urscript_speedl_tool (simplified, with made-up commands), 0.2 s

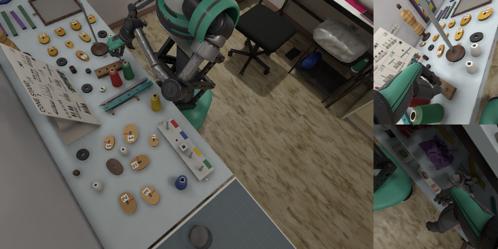R -259 1074 1068, 22 94 27, -56 35 -75, 60, tips 15 9 124, 21 84 125, 4 85 125, -12 85 122, -28 86 109. L -286 846 763, -1 100 -1, 100 1 2, 2, tips 16 -37 125, 24 -53 126, 6 -55 126, -10 -40 66, -21 -39 60. Base. Camera 1698, 7 91 41, 100 -7 0

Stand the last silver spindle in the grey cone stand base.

right: speedl(in_tool([0.000, 0.000, 0.000, 0.00, 0.00, 0.00]), a=5)
right: rq_move(95)
right: set_thumb([0.000, 0.000, 0.000])
right: set_index([0.000, 0.000, 0.000])
right: set_middle([0.000, 0.000, 0.000])
right: set_ring([0.000, 0.000, 0.000])
right: set_little([0.000, 0.000, 0.000])
left: speedl(in_tool([0.000, 0.000, 0.000, 0.00, 0.00, 0.00]), a=5)
left: rq_move(255)
left: set_thumb([0.003, -0.013, -0.010])
left: set_index([-0.003, -0.002, -0.008])
left: set_middle([0.000, -0.009, -0.009])
left: set_ring([0.000, 0.000, -0.007])
left: set_little([0.003, 0.001, -0.009])
set_base([0.000, 0.000, 0.00])
